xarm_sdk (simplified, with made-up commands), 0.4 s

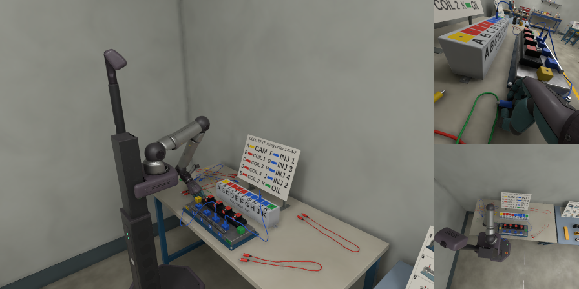R 361 18 -2, 40 -7 -91, -16 -99 0, 13, tips 17 27 107, 17 66 107, 6 43 75, -10 40 66, -21 39 59. Base. Camera -485 -1314 903, 56 76 -32, 79 -61 -4
arm.set_servo_cartesian([361.0, 17.5, -1.5, -180.0, -23.9, -9.4])
arm.set_gripper_position(112)
arm.move_thumb(17.3, 27.2, 106.8)
arm.move_index(17.5, 66.3, 107.4)
arm.move_middle(6.1, 43.3, 74.6)
arm.move_ring(-9.8, 40.0, 65.9)
arm.move_little(-21.1, 39.3, 59.2)
base.move(0.0, 0.0, 0.0)

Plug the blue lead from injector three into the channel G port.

arm.set_servo_cartesian([362.1, 17.3, -4.6, -180.0, -23.9, -9.3])
arm.set_gripper_position(50)
arm.move_thumb(17.4, 32.2, 106.6)
arm.move_index(17.5, 61.3, 108.4)
arm.move_middle(6.1, 43.3, 74.7)
arm.move_ring(-9.8, 40.1, 65.7)
arm.move_little(-21.4, 39.5, 58.5)
base.move(0.0, 0.1, 0.0)
